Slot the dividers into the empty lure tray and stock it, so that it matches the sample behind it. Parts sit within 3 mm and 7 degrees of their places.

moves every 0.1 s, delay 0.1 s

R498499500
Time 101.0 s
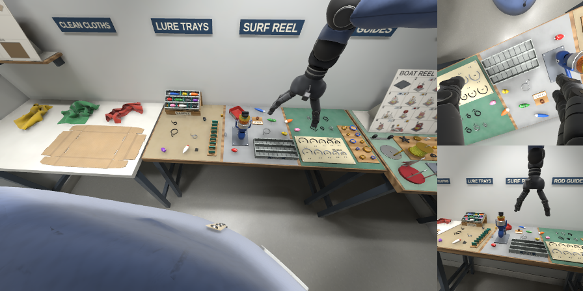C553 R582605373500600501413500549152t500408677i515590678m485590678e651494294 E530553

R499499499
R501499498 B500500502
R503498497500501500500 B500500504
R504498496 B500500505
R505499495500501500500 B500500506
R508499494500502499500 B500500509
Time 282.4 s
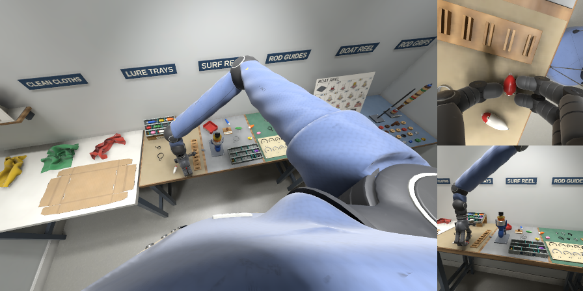C556 R448729360500600500539500408015t500479659i515517660m485516660e528577387 E485556

Rt500504500i500495500m500495500
Rt500500499i500499499m500499499
Rt500503498i500497498m500498498
Rt500506496i500495497m500496497
R499498499t500507496i500495497m500495497
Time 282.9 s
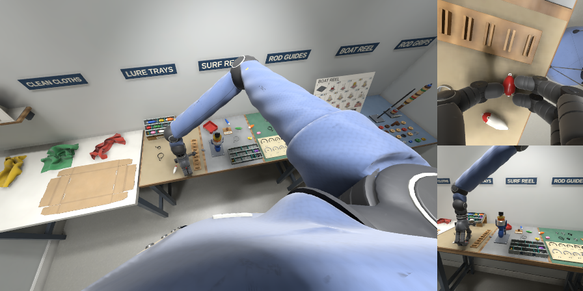C556 R448729360500600500539500408013t500479659i515515660m485515660e528577387 E485556

R499496499t500508496i500493497m500494497
R500494499
R500491499
R500485499
R501479498e505485504
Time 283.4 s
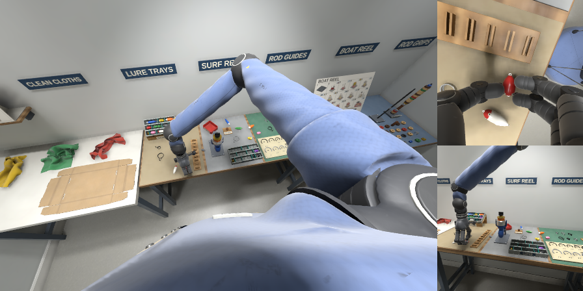C556 R448725360500600500539500408013t500479659i515515660m485515660e529574388 E485556

R510475494e510483505
R522474490500501500500e522481507
R538481483500502500500e533487507
R550488479500503500500e540493506
R557495477499503499500e546498505
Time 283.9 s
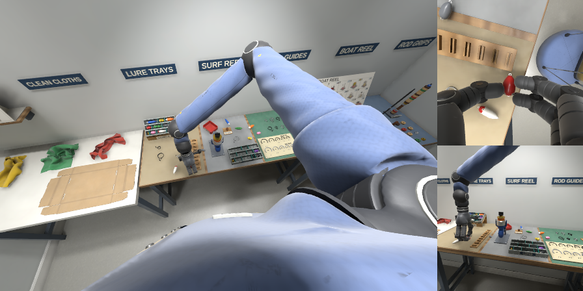C556 R464715353499600500536501407013t500479659i515515660m485515660e543566392 E485556

R558498479499503499500e548500503
R560499485500503499500e552500501
R560499491500503499500e556496500
R561500499499503499500e562494497
R561499506499503500500e568491493
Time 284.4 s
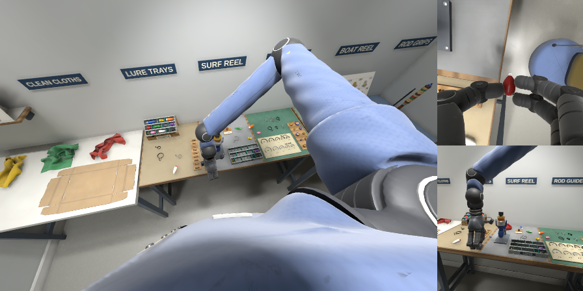C556 R497714347500600500531500405013t500479659i515515660m485515660e572564392 E485556

R560499513500503500500e568490489
R558499518500503499500e567490486
R554499527500503499500e561486484
R544499537500503499500e554489483
R526499546500503499500e547505482
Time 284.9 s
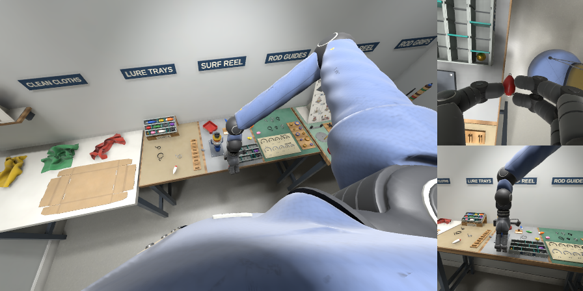C556 R526714361500600500525500403013t500479659i515515660m485515660e605558385 E485556

R510501549e537521483
R499502544500502499500e524527487
R495506536e510523493
R495511522501502500500e499515498
R496513511e495508501
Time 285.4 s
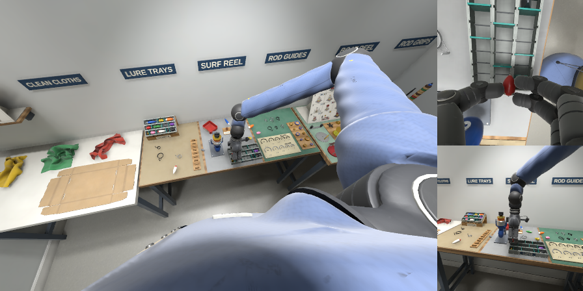C556 R528718382500600499522499402013t500479659i515515660m485515660e614569379 E485556

R498509504e497507500
R499503501e500505499
R500500499e502502499
hold
hold
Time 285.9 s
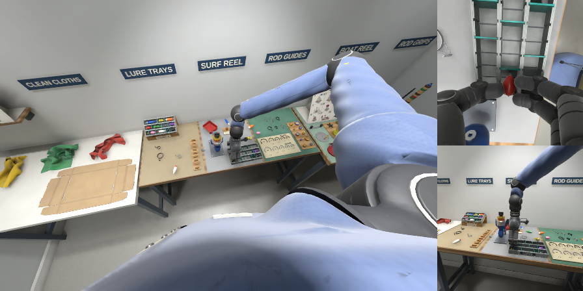C556 R528720384500600500521499402013t500479659i515515660m485515660e614570379 E485556

hold
R498503499500499500500
R497506499
R498507499
R499506499
R499504499
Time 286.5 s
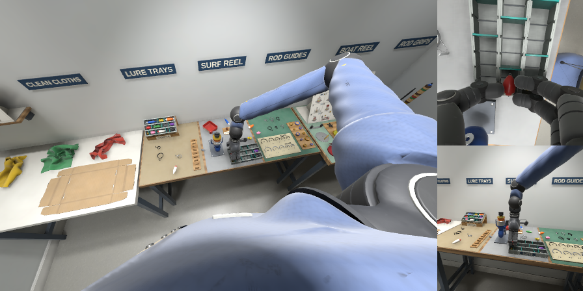C556 R527723384500600499522499402013t500479659i515515660m485515660e612572380 E485556

hold
R499499499
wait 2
R500499499t500504498i500496498m500497499
Rt500499500i500499500m500499500
R499499499t500498500i500502500m500502500
R499499499t500497500i500503500m500503500
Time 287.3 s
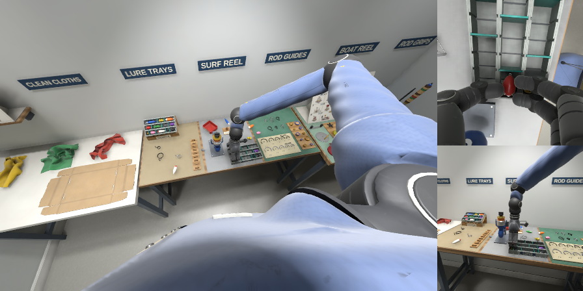C556 R527725384500600499522499402013t500479659i515515660m485515660e612573380 E485556

Rt500495500i500507500m500507500
R499497499t500494500i500510500m500510500
R499485499501501500500
R499472498501504500500t500498500
R498464496500518500500e512484497
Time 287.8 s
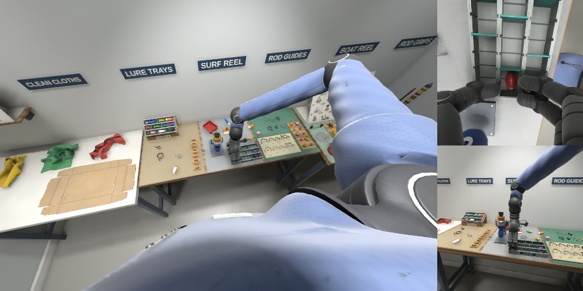C556 R527721384500600500521500402029t500473659i515525660m485524660e614570379 E485556

R494462492499532500500e512486497
R486466485500537500500e504491500
R480474478500538500500e495500502
R475484473499538500500e489507504
R473492471499537500500e483511506
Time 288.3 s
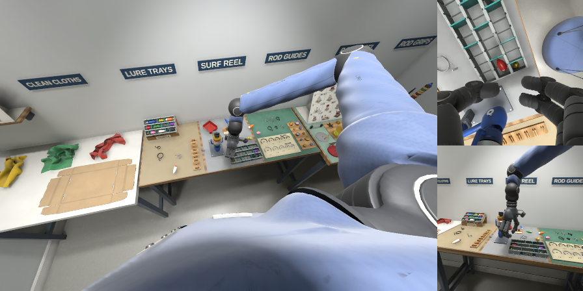C556 R521704377498600501461500408031t500472659i515526661m485526660e614567380 E485556

R470497472499537500500e478515507
R466498475499539500500e475516508
R463499480499539500500e469516509
R460499489499538500500e468514509
R460499498499538500500
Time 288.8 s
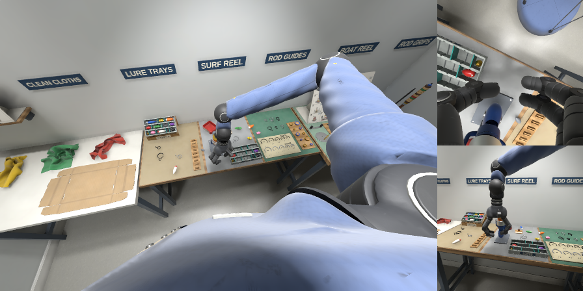C556 R503703364498600500410498456031t500472659i515526661m485526660e598574385 E485556

R460499506499539501500
R462499514499539501500
R466499521499539500500e477508504
R472498528499539500500e482505503
R478498533500538501500e490505501
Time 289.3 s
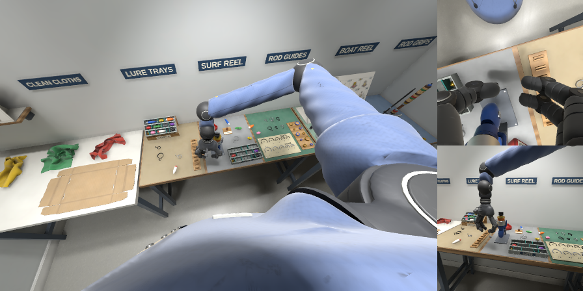C556 R483703372497600499404498528031t500472659i515526661m485526660e583580387 E485556

R485500537500538501500
R489502538499538501500
R492509535499538500500
R493517532499538500500
R494525523499537500500e495523494
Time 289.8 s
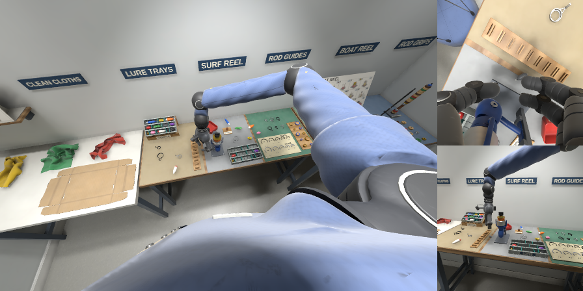C556 R476706392496600499448499585031t500472659i515526661m485526660e580587386 E485556

R497531513500534500500e497524493
R499529505501526501500e499522493
R499523500501517501500e500520493
R500514498500508500500e500513495
R499506499
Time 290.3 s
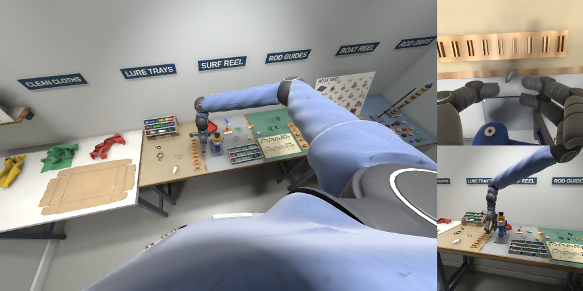C556 R475721398495600499494501600031t500472659i515526661m485526660e578597383 E485556

R499501499
hold
R500499498
hold
hold
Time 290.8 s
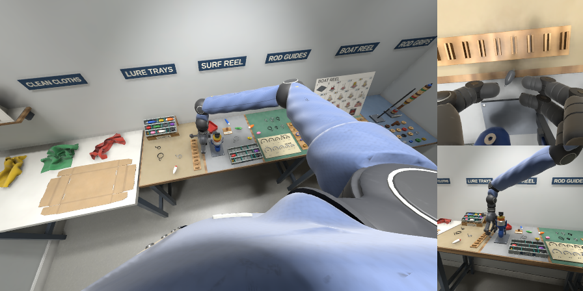C556 R476722398495600499495501600031t500472659i515526661m485526660e578598383 E485556

hold
R495507498501503500500t500508500i500494500m500495500
R492515497501505500500
R493517496500504500500m500495500
R496514498500502500500i500494500m500495500
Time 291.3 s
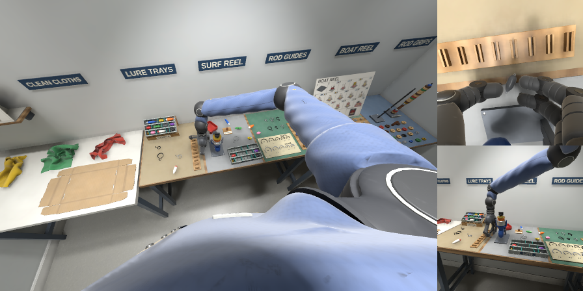C556 R473727397495600500500500600019t500480659i515521660m485521660e576602382 E485556

R499509498t500502500i500494500m500495500
R500503499m500495500
R499500499t500503500i500494500m500495500
Rt500503500i500494500m500495500
Rt500504500i500499500m500495500
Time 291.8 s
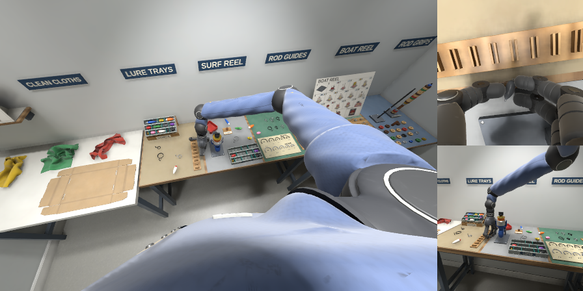C556 R473731397495600500500500600009t500483659i515514661m485515660e575603381 E485556

Rt500504500i500501499m500495500
Rt500500499i500498499m500499499
Rt500502497i500495498m500497497
Rt500503497m500496497
Rm500497498
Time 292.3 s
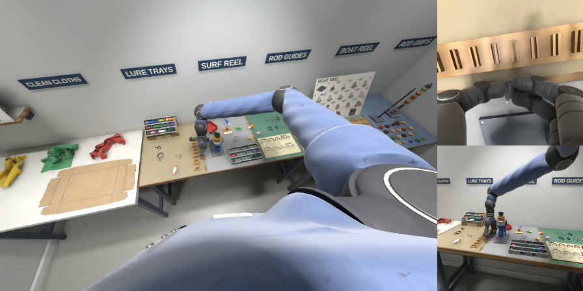C556 R473731397495600500500500600007t500483659i515512660m485513660e575603381 E485556

R500497499
R500495499t500505497i500496498m500496498
R499493499
R499491499t500506497i500495498
R500484499m500495498e502490504
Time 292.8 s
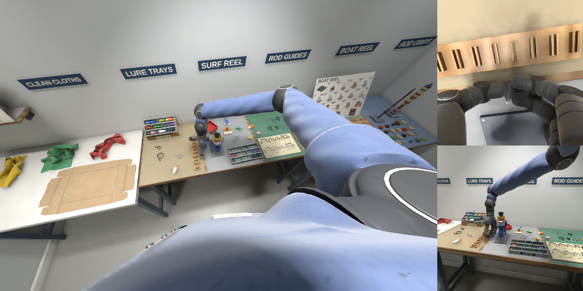C556 R473728397495600500500500600007t500483659i515512660m485513660e576602381 E485556

R500476499
R500466499
R500456500500499499500t500507496i500494497m500494497
R499445500500498499500t500508496e505471509
R499437499500498499500i500493497e505465510
